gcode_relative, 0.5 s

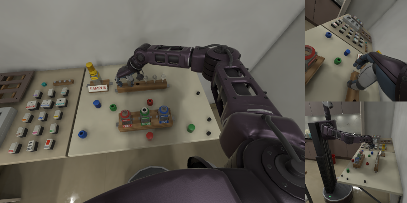R 552 -35 159, -1 0 -100, 42 91 0, 41, tips 12 13 104, 20 66 105, 5 67 105, -8 34 56, -18 33 50. Base. Head -19 58. Camera 117 -24 660, 51 -17 -84, -32 -95 0

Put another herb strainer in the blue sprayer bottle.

G91 G1 X86.5 Y26.7 Z-32.2 A0.0 B0.5 C-20.7 S41.3
